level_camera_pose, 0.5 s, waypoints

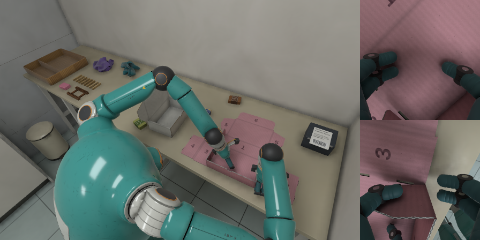R 258 820 395, 2 100 3, -31 4 -95, 43, tips 0 -31 130, 12 29 130, -12 30 131. L 160 840 539, 37 92 12, 20 5 -98, 60, tips 0 39 138, 12 -38 139, -12 -38 139. Base. Camera 855, -7 71 70, 100 10 0
R565705349502600503469504405043t500500500i500500500m500500500 L540710385537592512520505402060t500500500i500500500m500500500 B500500500

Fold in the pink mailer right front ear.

R554705357503600504448505415044t500500499i500499500m500499500 L540713385535593513520506402062t500503502m500501501
